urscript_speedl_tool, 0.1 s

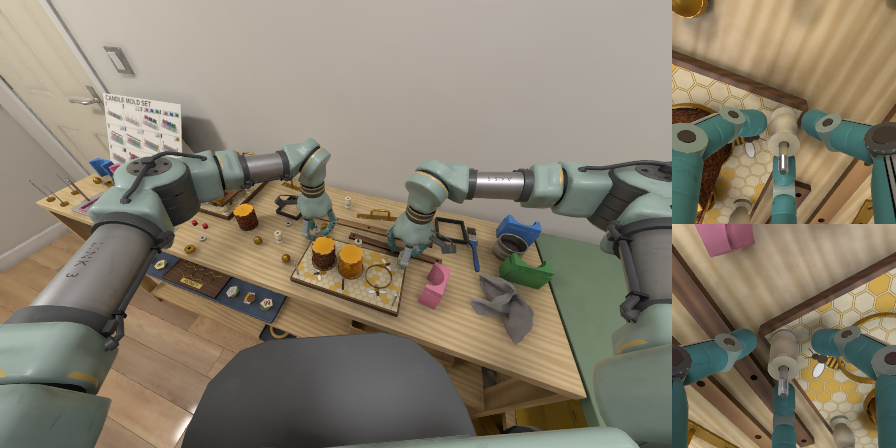R 184 492 368, 0 100 2, -99 0 -17, 46, tips 0 -31 147, 27 16 147, -27 16 147. L -58 492 456, 0 100 1, -53 -1 85, 30, tips 0 23 146, 20 -11 146, -20 -12 146. Base. Head -4 45. Camera 546, 0 71 70, 100 0 0

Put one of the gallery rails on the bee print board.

speedl(in_tool([-0.006, 0.000, -0.184, -0.01, 0.01, -0.08]), a=5) # right
rq_move(173) # right
set_thumb([0.000, 0.000, 0.000]) # right
set_index([0.000, 0.000, 0.000]) # right
set_middle([0.000, 0.000, 0.000]) # right
speedl(in_tool([0.019, 0.010, -0.184, 0.00, 0.00, 0.00]), a=5) # left
rq_move(201) # left
set_thumb([0.000, 0.000, 0.000]) # left
set_index([0.000, 0.000, 0.000]) # left
set_middle([0.000, 0.000, 0.000]) # left
set_base([0.000, 0.000, 0.00])
set_head([0.00, 0.00])
